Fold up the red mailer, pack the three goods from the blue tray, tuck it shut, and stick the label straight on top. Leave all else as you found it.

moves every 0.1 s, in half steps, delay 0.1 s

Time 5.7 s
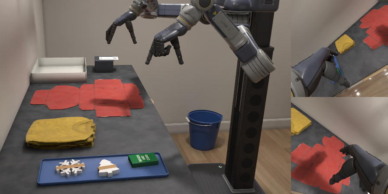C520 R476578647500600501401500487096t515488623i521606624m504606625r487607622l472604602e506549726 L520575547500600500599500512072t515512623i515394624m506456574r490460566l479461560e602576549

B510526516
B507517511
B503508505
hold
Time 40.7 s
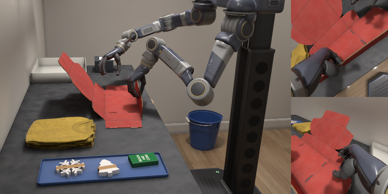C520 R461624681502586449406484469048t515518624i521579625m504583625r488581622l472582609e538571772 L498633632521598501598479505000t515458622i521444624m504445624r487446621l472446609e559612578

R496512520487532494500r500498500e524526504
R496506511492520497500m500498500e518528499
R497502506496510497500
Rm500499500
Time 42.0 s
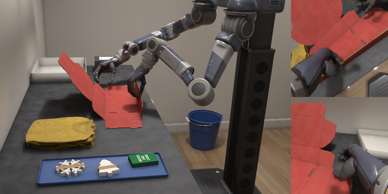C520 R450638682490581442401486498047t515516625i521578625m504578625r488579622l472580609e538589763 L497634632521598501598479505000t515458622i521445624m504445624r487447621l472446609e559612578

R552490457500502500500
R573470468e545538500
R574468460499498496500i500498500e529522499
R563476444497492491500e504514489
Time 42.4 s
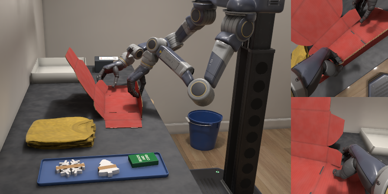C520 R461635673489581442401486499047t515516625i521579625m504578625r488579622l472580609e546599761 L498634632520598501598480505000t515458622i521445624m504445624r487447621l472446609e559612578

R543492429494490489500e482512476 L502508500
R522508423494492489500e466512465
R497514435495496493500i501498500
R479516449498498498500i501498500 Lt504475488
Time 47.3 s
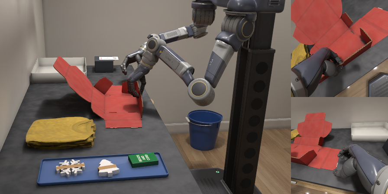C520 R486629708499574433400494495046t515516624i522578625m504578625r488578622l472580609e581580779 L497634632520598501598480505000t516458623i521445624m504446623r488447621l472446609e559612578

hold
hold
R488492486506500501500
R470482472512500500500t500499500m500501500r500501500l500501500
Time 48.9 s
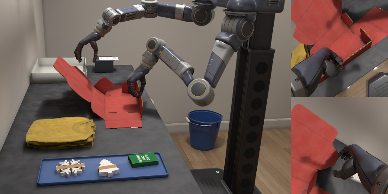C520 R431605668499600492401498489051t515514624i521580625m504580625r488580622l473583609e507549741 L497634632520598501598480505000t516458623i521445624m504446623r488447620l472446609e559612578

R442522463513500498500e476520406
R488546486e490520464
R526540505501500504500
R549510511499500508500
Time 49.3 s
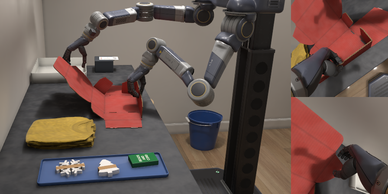C520 R423611662500600500401500490051t515514624i521580625m504580625r488580622l473583609e502552724 L497634631520598501598479505000t516458623i521445624m504446623r488447620l472446609e559612578

R567480510498500512500
R578464508500500514500
R582462509500500514500e522466557
R584466509500498514500e522470549
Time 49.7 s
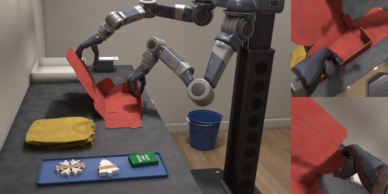C520 R438605664489599499401489490051t515514624i521580625m504580625r488580622l473583609e506546738 L497634632520598501598479505000t516458623i521445624m504446623r488447620l472446609e559612578

R586474507498498510500e521474540
R590480508499500506500
R586488509
R578494508500500500500e513488519
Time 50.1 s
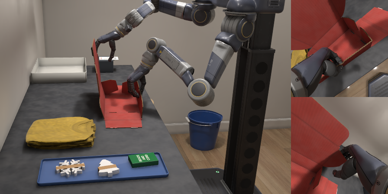C520 R457600666482598498402482489051t515514624i521580625m504580625r488581622l473583609e511542746 L497634632520598501598479505000t516458623i521445624m504446623r488447620l472446609e559612578

R570500506
R560504505
R522502502
R465498494
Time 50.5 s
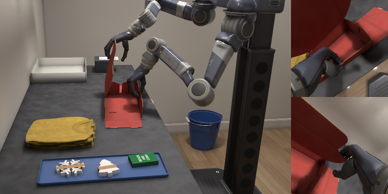C520 R468601667482598498402482489052t515514624i521580625m504580625r488581622l473583609e512541749 L498634632520598501598480505000t516458623i521445624m504446623r488447620l472446609e559612578

R428498493e489502482
R419502498e491500484
R424508507
R428512516498500500500
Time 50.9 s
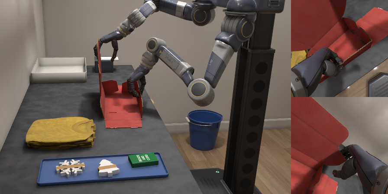C520 R451601667483599498402483489052t515514624i521580625m504580625r488581622l473583609e510542746 L497634631520598501598480505000t516458623i521445624m504446623r488447620l472446609e559612578

R435514533492500499500i500499500m500499500l500499500
R449518558485500495500e523524543
R474524575477500494500t500504500i500498500r500499500l500499500e541530566
R508528581471500493500t500501500i500499500m500499500e561540582
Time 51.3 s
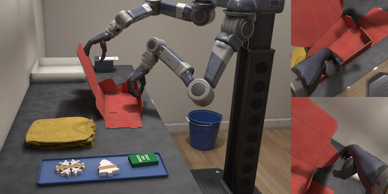C520 R441605676486599490402485491051t515514624i521580625m504580625r488581622l473582609e512546750 L497634632520598501598479505000t516458623i521445624m504446623r488447620l472446609e559612578

R546536581465498492500t500503500i500498500r500498500l500499500e583548592
R574542584461498493500t501500500i500499500m500499500e612552599
R590544577461500493500t500503500i500498500l500499500e625548587
R594546568465500492500t500499500i500499500m500499500l500499500
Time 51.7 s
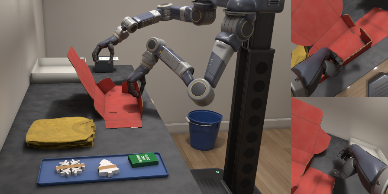C520 R455615695493591460401489494047t515516624i521578625m504579625r488579622l473581609e538559775 L497634632520598501598480505000t516459623i521445624m504446623r488447620l472446609e559612578

R592546555469498492500t500499500
R590548542472498495500t500499500i500501500
R587548534476498496500
R584546529479498494500
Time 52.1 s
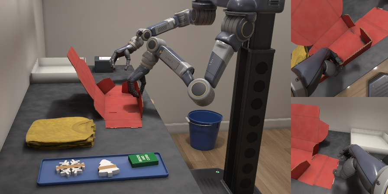C520 R475625705497580440400492495047t515516624i521578625m504578625r488579622l473580609e564568782 L498634632520598501598479505000t516459623i521445624m504446623r488447620l472446609e559612578

R569538523483498495500
R549524513488498498500e570548486
R527512507
hold
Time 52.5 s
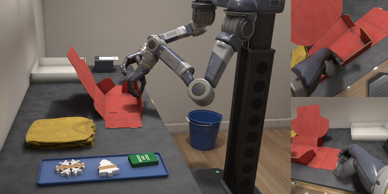C520 R486631708498574433400493495047t515516624i521578625m504578625r488579622l473580609e580579780 L498634632520598501598480505000t516459623i521445624m504446623r488447620l472446609e559612578

R502502498500500500500
hold
R502498500
hold
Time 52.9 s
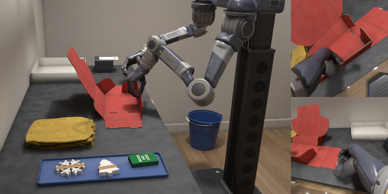C520 R486631708498574433400493495047t515516624i521578625m504578625r488579622l473580609e581579780 L497634632520598501598479505000t516459623i521445624m504446623r488447620l472446609e559612578

R502500500 L502502498
R502506500 L498494500499500492500
R504514501 L490480498501500484500
R506522503 L480458498500498478500
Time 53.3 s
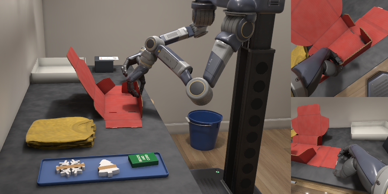C520 R487632709498574433400493495047t515516624i521578625m504578625r488579622l472580609e582580779 L496632631526596501596474505000t516459623i520445624m504446623r488448620l472446609e555610578

R508528501 L474448497501498474500
R509532497 L472450497501500472500t502475488r500502499
R509526485 L478464498502500478500
R508512469 L492484499502500490500
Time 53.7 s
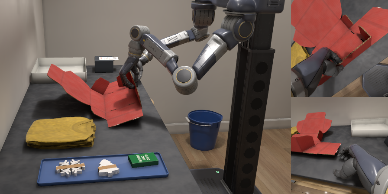C520 R488639708498574433400493495047t515516624i521578625m504578625r488579622l472580609e583585777 L491621631545589502589455505000t516458623i520445624m504447623r488448620l472446609e541599581

R505502462e472484509 L507508497499500504500
R503498470e472484509 L521530498499500516500
R504498480502498502500e479488506 L530544501499500526500
R503496484e483492505 L534552502499500530500e572554482
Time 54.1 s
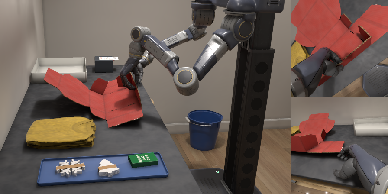C520 R488639702498574433400493495047t515516624i521578625m504578625r488579622l472580609e578582778 L494627631535594502594465505000t516459623i520445624m504447623r488449620l472446609e548605580

R502484480503498505500i500499500r500499500e478482508 L530546503499500526500e565544489
R503466474506494509500e471466513 L520532504500500514500
R504448464508490514500t500501500m500499500l500499500e478472510 L508518501
R508438453511488518500i500499500e499510496 L502510498500500500500
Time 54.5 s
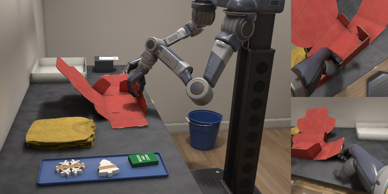C520 R489633697496577436401487490046t515516624i521577625m504578625r488578622l472580609e574577781 L498635632523597501597477505000t517459623i520445624m504447623r488449619l472446609e558612578

R511438441516486525500t500503500i500498500r500499500l500499500e510550479 L502504498t500475488r500500501
R508440434519484530500t500508499i500496500m500498500
R506450430521482532500t501513498i500493499m500497499r500498500l500499500
R508460422520482534500t500499500i501501500m500499500r500499500 Lm500505498r500502499
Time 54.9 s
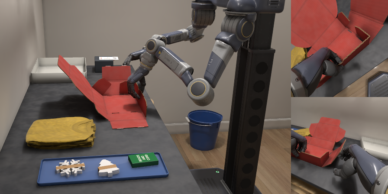C520 R490620683486583446408469475035t515524624i520573625m504575625r488577622l472579609e574589775 L498635632522597501597478505000t516459623i520445624m504447623r488449620l472446609e558612578

R508474420519484530500t500493500i501505500m500502500r500501500l500501500
R509490424516486525500t499491501i501507501l500501500
R512504433511490518500t500493500i501508500m500504500r500503500l500503500
R514516444506494509500i500507500
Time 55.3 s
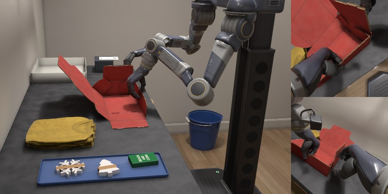C520 R491617667475585454419456462046t515517624i521578625m504578625r488578622l472580609e569604763 L498635632523597501597477505000t516459623i520445624m504447623r488450620l472446609e558612578

R514520458503496505500t500497500i500507500m500503500r500503500l500503500
R509518473
R507512485i501503500l500501500
hold
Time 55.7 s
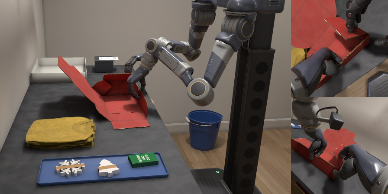C520 R492621661474585455420455460053t515514624i520583625m504581625r488581622l472583609e569609758 L498635632523597501597477505000t516459623i520445624m504447623r488450620l472446609e558612578

R502502498i501500500
hold
Ri501498500 Lt499476488m501504498r501502499
R500504498
R498506498500498502500i501497501
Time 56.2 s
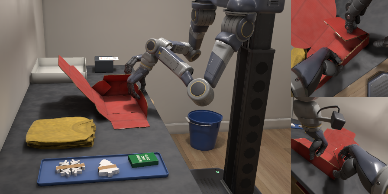C520 R492621660474585454420455460053t515513624i521583625m504581625r488581622l472583609e569610757 L498635632523597501597477505000t516459623i520445624m504447623r488450620l472446609e559612578

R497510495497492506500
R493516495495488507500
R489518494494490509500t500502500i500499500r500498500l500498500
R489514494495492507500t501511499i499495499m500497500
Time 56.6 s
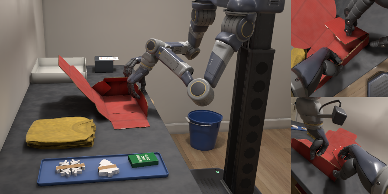C520 R491623659473582450425450457052t515513624i522581626m504581625r488581622l472583609e568608760 L498635632523597501597477505000t516459623i520445624m505447623r488450620l472446609e559612578

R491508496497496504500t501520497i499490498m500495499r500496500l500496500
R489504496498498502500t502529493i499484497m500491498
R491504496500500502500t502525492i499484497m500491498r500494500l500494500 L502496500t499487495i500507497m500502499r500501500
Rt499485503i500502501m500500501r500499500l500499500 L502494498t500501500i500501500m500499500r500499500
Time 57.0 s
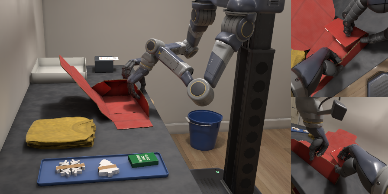C520 R489624658472580447428446457023t517535621i521572624m504573623r488577622l472579609e566606761 L498635632523597501597477505000t516458623i520444625m505447623r489451619l472446609e559612578

Rt498474505i501507502m500504502 L502492498t500502500i500499500m500498500r500497500l500498500
Rt498474505i501508502 L502490500t499503500i500499500m500497500r500496500l500497500
Rt497476503i501505501 L500474500t499500499i500500499m500499500r500499500l500498500
Rt496477502 L500448498t500500499i500498499m500498500r500498500l500498500
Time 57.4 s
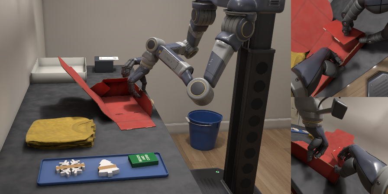C520 R489623658471579447428445457033t518528623i521577626m504576625r488576622l472578609e566606761 L498632632523597501597477505005t516464624i520443625m505445623r489448619l472443609e557611578

Rt496475502i500501500 L490434486500498502500t499506500i500493500m500493501r500490501l500491500
Rt495474501 L471432468499496506500t499508500i500493501m500492502
Rt494473501i500499500 L449440446500494510500t499509500i500492501m500491501r499489502l501491500
Rt494472500 L428450424500492514500t499506501m500494501r499492501l500493500e484466465
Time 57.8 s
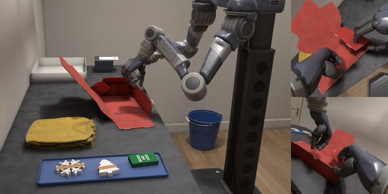C520 R488622658471579446428445457037t518525623i521578626m504576625r488576622l472578609e565606761 L493620627519598501598481507018t516470624i520437625m505438624r488439620l472435609e551606577

Rt494471500i500498500 L414454412497490518500t500505501i501494501m499493501r499492501l500493500
Rt493471500 L411454409497490518500
Rt497491501i500497499m500499500 L412456411497490518500t500505500i500495500m500495500r500494500l500495500
Rt498506499i500493498m500497499 L412456411496490520500i500497500
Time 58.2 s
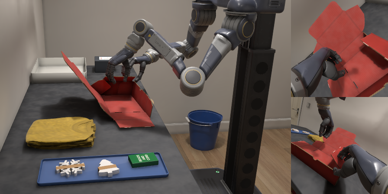C520 R489622658471579446428445457039t517522624i521576626m504576625r488576622l472578609e565606761 L472608606505600500599495516033t515477625i521429626m504429625r487429622l472427610e547597569

Rt500518496i499487498m500494499 L410458415497490518500t500505500i500495500m500495500r500495500l500495500e483462479
Rt499516496i499487498m500494499 L408466423500492514500e476456486
Rt499505499i500493499m500498500 L407480443501494508500t500505500i500495500m500494500r500495500l500495500e465454500
Rt498481504i500507501m500505501 L404498467500496500500t500504500m500496500
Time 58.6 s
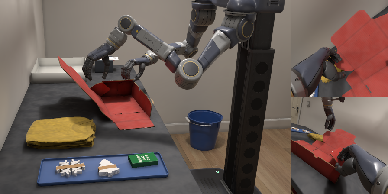C520 R488624658472580447428446457016t517538620i521569624m504570624r488576622l472578609e566606760 L450601589496600500598504522043t515482625i521424626m504424625r487424621l472421610e541588566

Rt498475505i501508501m500506501 L415514485501498496500t500505500i500496500m500496500r500495500l500496500
Ri500509501 L454514496r500497500
Rt498479502
R502500498500500500500t497478502 L506496499500500500500
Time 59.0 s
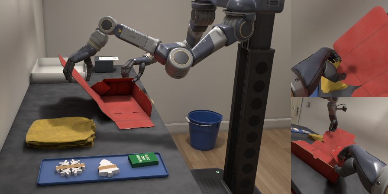C520 R488623658471580447428445457032t517529623i521578625m504575625r488576622l472578609e566606761 L439603587499600500597501522051t515486625i521420626m504420625r487419621l472418610e535581571

Rt496478501 Li500499500
R500506500t496482501i501499500
Rt496484500i501498500
Rt495485500i501498500
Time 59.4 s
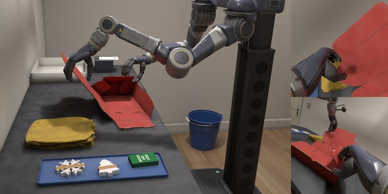C520 R488622657471579446428445458044t517518624i521578625m504575625r488576622l472578609e566606761 L439603586499600500597501522052t515487625i521420626m504420625r487419621l472418610e535581570

Ri500498500
Ri500498500 L506502499500498500500
Rt494486500i500497500 L509506496500496500500
Rt494487500 L516514489500492498500
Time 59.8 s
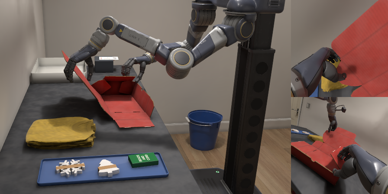C520 R488622657471579446428445458044t517517624i522577625m504575625r488576622l472578609e566606761 L440604586499600500597501524052t515487625i521420626m504420625r487419621l472418610e536582570

L523524484500488498500
Rt493488500i499498500 L536516492497490504500
L550498507496496511500
Rt493489500 L560484519495500515500
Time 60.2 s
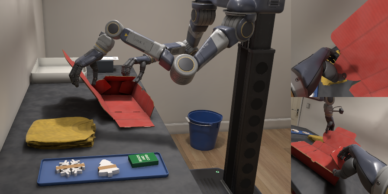C520 R489622657471579446428445458044t516516625i521576625m504575625r488576622l472578609e566606761 L448606585495600499595505530052t515487625i521420626m504420625r487419621l472418610e542589567

L565476522495500515500
Rt493490500 L569474523496500513500e539530485
L569476523496500509500i500501500
Rt493491500 L569482523
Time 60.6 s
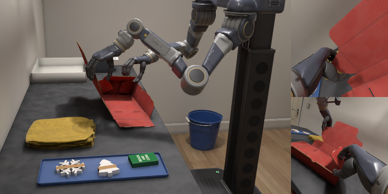C520 R489622657471579446428445458044t516516625i521576625m504575625r488576622l472578609e566606761 L460601589485599496594516530052t515487625i521419626m504420625r487419621l472418610e549596565

L569488523500500502500
L569494523
Rt493491499 L567498522e525516498
L554500518
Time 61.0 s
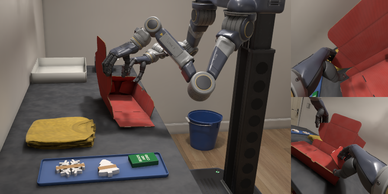C520 R489622657471579446428445458043t514517625i521575625m504575625r488576622l472578609e565606761 L477599594483598495594518530052t515487625i521419626m504420625r487419621l472418610e557602564

L536502513i500501499
Rt495492500 L519500507
Rt496492500
Rt497493500
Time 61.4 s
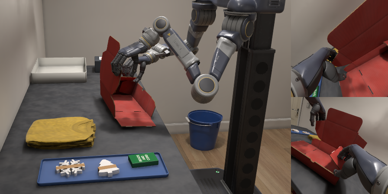C520 R489622657471579446428445458044t513516624i521574625m504575625r488576622l472578609e566606761 L482599596483598495594518530052t515487625i521419625m504420625r487419621l472418610e559604565

hold
Ri500501500
Rt498494500 L502500500i500502501
Ri500501500m500501500l500501500
R500508502504500499500i500501500
R500506502507500495500t498492500i500502500m500502500r500502500l500502500 L500500500
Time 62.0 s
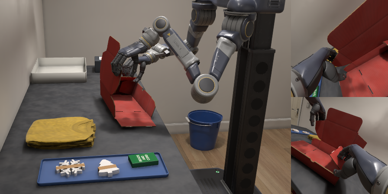C520 R489622657471579446428445457044t513517624i521575625m504576625r488576622l472578609e566606761 L482599596483598495594517530052t515487625i521419626m504420625r487419621l472418610e559604565

R500504502510498492500t499491500i500502500 L498500500
R502500502510496488500t499489500i500504500m500502500r500503500l500502500 L498500500
R504498503513496486500m500502500 L498500498i500499500
R506498501513496486500t500487499i500506500m500504500r500504500l500504500 L496500497
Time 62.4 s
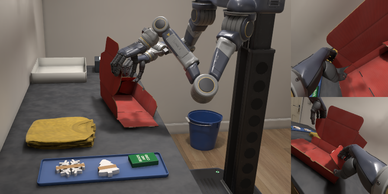C520 R489622658478584451426453453047t513516624i521578625m504578625r488579622l472580609e558602763 L482600596483599495594517530052t515487625i521421626m504420625r487419621l472418610e559604565

R506502501510496490500m500503500r500503500 L497500495500498500500
R504504501507496493500t501491499i501505500m500504500r500504500l501503500 L497502495
R504504501505494495500t502502500l500503500 L496502497
R504508501503494496500t502503501i500500501r500502500l500502500 L496502497
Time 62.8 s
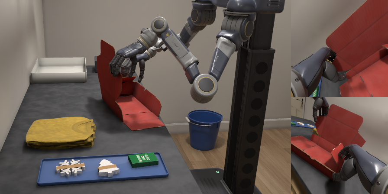C520 R489622658485588456424461448064t513504623i521584625m504582625r488582622l472584609e553598764 L481600595484599495594517531052t515487625i521420626m504420625r487419621l472418610e559604565

R500514500497496504500t501511501i500494500m500499500
R500520498495496507500t501517500i499488500m500496500
R500516498495498507500t501521498i499486499m500495499
R500512498495500505500t500496500i500501500m500502500
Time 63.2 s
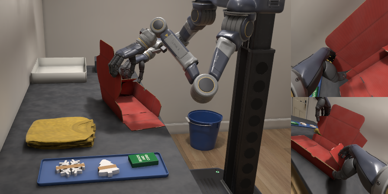C520 R490625658485587454427459446054t515513624i521583625m504582625r488584622l472586609e553597766 L480600594484599495594517531052t515487625i521420626m504420625r487419621l472418610e559604565

Rt499489500m500504500
Rt499486500i500507500m500505501
Rt500495500i500503500m500504501
Rt501500500i500501500
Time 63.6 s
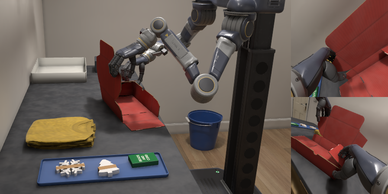C520 R489626658483586452428456447061t514508624i521584625m504583624r488584622l472586609e555598765 L480600594484599495594517531052t515487625i521420626m504420625r487419621l472418610e559604565

Ri500499500m500503501 Li500500499
Rt500501500
L502498498
Rm500501501 Li501500500
Rm500500501
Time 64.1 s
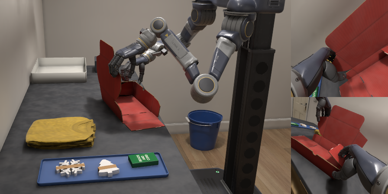C520 R489626658483586452428456447061t515509624i521584625m504586625r488584622l472586609e555598765 L480600594484599495594517531052t515487625i521419625m504420625r487419621l472418610e559604565

hold
Rm500499501
Rt500501500i500499500m500500501
R502502498500498500500t500504500i500498500m500499500 Li500501501
R500502498500496500500t500501500i500499500r500499500l500499500
R501504496500492500500t500503500i500498500m500498499r500498500l500498500 Li499501500
R501506494500486500500t500511500i500494500m500496500r500496500l500496500
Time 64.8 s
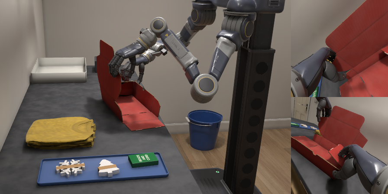C520 R489626658484585451430455445057t515511624i521583625m504585625r488583622l472585609e552595767 L480600594484599495594517531052t515487625i521420626m504420625r487419621l472418610e559604564

R501506494500486500500t501520497i500489499m500494499
R499506494500490500500t502530493i500484498m500490499r500495500l500495500
R497504493500492500500t502530492i499485498m501489499
R497502493t501524492i499485497m500487498r500496500l500496500
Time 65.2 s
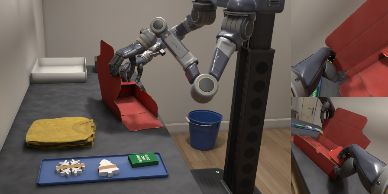C520 R489627657487585449434454440030t517531622i521571624m504581624r488579622l472580609e546588769 L480600594484599495594517531052t515487625i520419625m504420625r487419621l472418610e559604564

R497500495t500511497i500491498m500489499r500490500l500491500
Rt499500501i500498500m500492500r500490500l500491500 Li501502500
R500502498t499496502i500504502m500496501 Li501503500
Rt499493502i500506502m500498500
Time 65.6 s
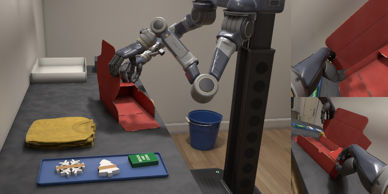C520 R488626656488585449435454439015t517537621i520563624m504572624r487573622l472570609e543585769 L480600594483598495594517531053t515487625i521419625m504420625r487419621l472418610e559604564

Rt499495502i500502501m500496500r500491499l500496500
R502506500t499495502i500501501 Li500503500
Rt499496502m500498501
Rt499497501l501498500e505514495
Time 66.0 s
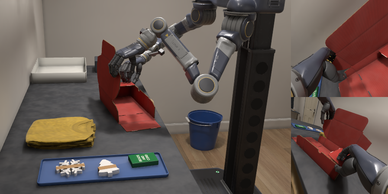C520 R488626656488585449436454439023t516530624i520566625m504570625r487571623l472567609e543585769 L480600594483598495594517531052t515487625i521420625m504420625r487419621l472418610e559604564

Rm500498500r500492499e516528493
Rr500491499l500498500e522536490
Re527542485
Rt499500500e532546481
